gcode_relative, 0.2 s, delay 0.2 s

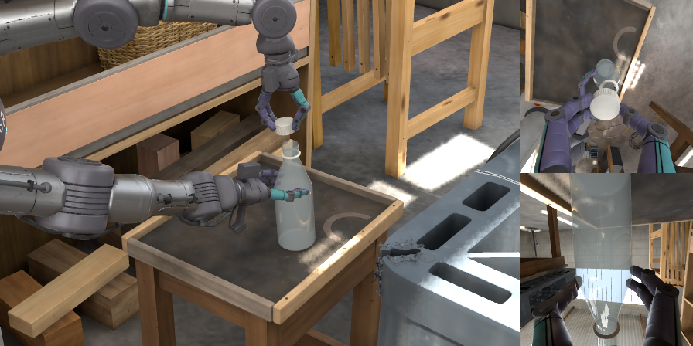R 499 150 596, 80 55 -23, -57 82 -6, 47, tips 0 -31 96, 8 29 97, -8 25 97. L 493 152 700, 11 -1 -99, 87 -49 10, 21, tips 0 16 95, 8 -18 96, -8 -16 96. Camera 384 -978 1261, 6 87 -49, 100 -7 0

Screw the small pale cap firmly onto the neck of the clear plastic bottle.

T1 G91 G1 X0.0 Y0.0 Z0.0 A0.0 B0.0 C0.0 S31.6
T2 G91 G1 X3.4 Y-2.1 Z-10.3 A0.5 B-0.5 C0.0 S6.2
